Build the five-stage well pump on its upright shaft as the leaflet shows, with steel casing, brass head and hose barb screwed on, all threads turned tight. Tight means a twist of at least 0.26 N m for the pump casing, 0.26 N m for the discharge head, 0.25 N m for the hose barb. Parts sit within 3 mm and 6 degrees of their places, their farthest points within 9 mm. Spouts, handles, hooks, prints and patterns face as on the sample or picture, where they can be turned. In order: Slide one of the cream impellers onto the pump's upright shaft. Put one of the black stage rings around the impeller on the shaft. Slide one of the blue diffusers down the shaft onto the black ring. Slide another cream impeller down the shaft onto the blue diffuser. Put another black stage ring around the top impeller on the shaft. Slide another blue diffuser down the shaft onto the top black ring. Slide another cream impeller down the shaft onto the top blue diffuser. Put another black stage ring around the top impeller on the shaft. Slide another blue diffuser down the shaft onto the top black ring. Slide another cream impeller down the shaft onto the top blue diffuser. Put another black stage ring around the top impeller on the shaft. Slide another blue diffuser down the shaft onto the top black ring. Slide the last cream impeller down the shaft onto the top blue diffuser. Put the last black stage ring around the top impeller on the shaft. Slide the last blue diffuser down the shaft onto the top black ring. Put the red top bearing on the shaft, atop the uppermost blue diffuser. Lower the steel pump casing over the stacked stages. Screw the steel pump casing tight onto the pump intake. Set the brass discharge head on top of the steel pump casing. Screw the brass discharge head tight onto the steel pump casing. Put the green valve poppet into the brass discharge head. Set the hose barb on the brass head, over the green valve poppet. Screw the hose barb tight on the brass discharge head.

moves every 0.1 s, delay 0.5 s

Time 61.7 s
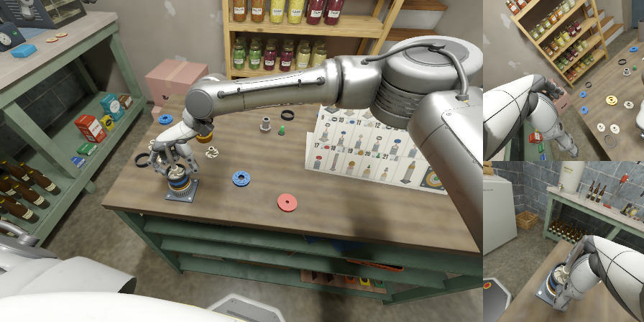C550 R458607330498596471400499503030t514519623i517581624m507549568r489547560e565538318 L420524363500600500472500404104t509510633i524387635m506390635r489387631e361518283

Rt500511498 Lr501501493
Rt500509499i501491498 Lt500497501i499501500r500499495
Rt500504499i501496499 L500505502500502500500t501494501i499504501r500499496
Rt500500501i500500501 L499513506500505499500t501491500i499507500
Rt500500501i500501500 L494523512499508498500t502490500i500508500
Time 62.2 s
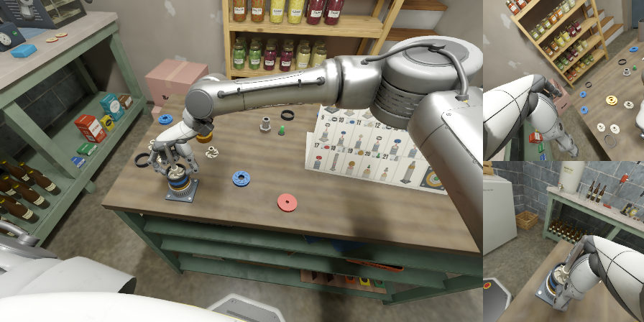C550 R459607330498596471400499503030t514519623i517581624m507549568r489547560e565538318 L420524363500600500472500404073t509510633i517389635m506453582r489457578e361518283

Rt500499502 L487532518499510497500t501490500i500507499
Ri500501500 L481537522499511497500t502490498i500507499
Rt500498503i500502501 L476538524499512497500t502491496i500509496
Rt499496504i500506505m500499502r500499502 L474538524499513497500t501496498i500505498
Rm500499506r500498505 L474538525499513497500t500497498i500503498
